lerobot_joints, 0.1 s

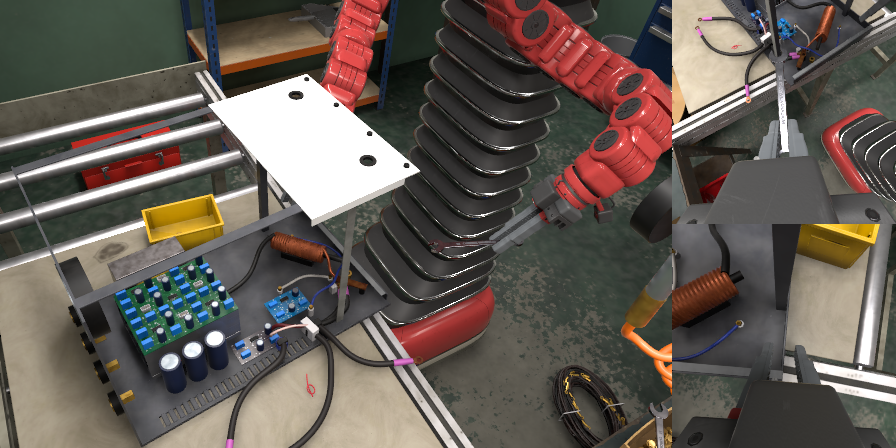R joints -55 0 11 24 2 -27 51, 471 63 64, 42 4 -91, 11 -99 1, 26. L joints 78 3 27 27 95 -34 -76, 264 456 224, 54 -24 -81, -41 -91 0, 9. Torso joints 876. Camera 856 864 916, -37 -59 -72, -87 48 6
{"right_j1.pos": -55.2, "right_j2.pos": 0.3, "right_j3.pos": 10.6, "right_j4.pos": 23.8, "right_j5.pos": 1.7, "right_j6.pos": -26.7, "right_j7.pos": 51.2, "right_grip.pos": 32, "left_j1.pos": 77.9, "left_j2.pos": 3.0, "left_j3.pos": 27.1, "left_j4.pos": 27.2, "left_j5.pos": 95.5, "left_j6.pos": -34.4, "left_j7.pos": -75.7, "left_grip.pos": 11, "t1.pos": 876.2}

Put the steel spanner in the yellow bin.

{"right_j1.pos": -55.5, "right_j2.pos": 1.1, "right_j3.pos": 10.3, "right_j4.pos": 21.9, "right_j5.pos": 1.6, "right_j6.pos": -24.9, "right_j7.pos": 50.7, "right_grip.pos": 32, "left_j1.pos": 77.9, "left_j2.pos": 3.0, "left_j3.pos": 27.1, "left_j4.pos": 27.1, "left_j5.pos": 95.5, "left_j6.pos": -34.4, "left_j7.pos": -75.8, "left_grip.pos": 0, "t1.pos": 876.2}
